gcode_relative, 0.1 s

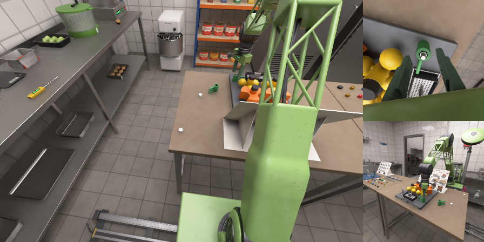R 903 -31 85, 0 -1 -100, 87 50 0, 46. Base. Camera 17 205 622, 64 9 -77, 13 -99 0

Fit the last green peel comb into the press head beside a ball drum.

G91 G1 X-12.1 Y17.5 Z4.8 A0.0 B-0.1 C-3.5 S46.1
